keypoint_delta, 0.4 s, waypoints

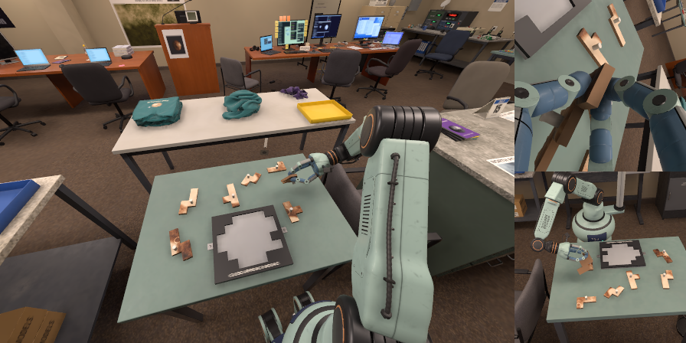R 141 508 479, -91 36 -20, -37 -47 80, 4, tips 0 -17 146, 5 4 146, -6 4 146. Base. Camera 663, 0 71 70, 100 0 0

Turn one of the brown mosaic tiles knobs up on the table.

R488508522489481513497497530t500516492i482488486m519489487 B500500500
